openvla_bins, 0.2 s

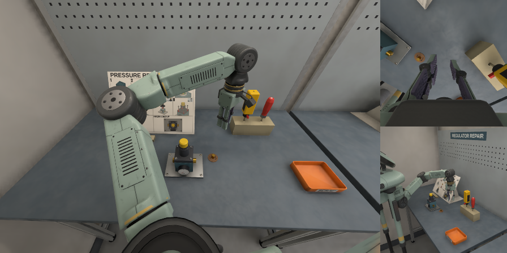R 148 -20 547, 0 74 68, 72 -47 51, 30. Base. Camera 484, 0 -74 -67

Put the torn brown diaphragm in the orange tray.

117 146 118 128 160 156 65 128 128 128
